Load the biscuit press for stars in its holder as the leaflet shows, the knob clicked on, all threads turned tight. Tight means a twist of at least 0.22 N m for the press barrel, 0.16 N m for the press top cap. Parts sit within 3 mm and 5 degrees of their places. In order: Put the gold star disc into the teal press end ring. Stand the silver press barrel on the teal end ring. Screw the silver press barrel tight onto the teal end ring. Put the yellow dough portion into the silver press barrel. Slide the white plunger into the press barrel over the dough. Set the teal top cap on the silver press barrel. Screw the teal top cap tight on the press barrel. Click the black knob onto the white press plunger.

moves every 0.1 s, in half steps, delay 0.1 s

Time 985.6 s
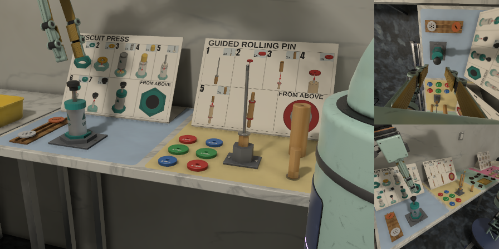C520 R421543511523597490541500591060e476400452

done
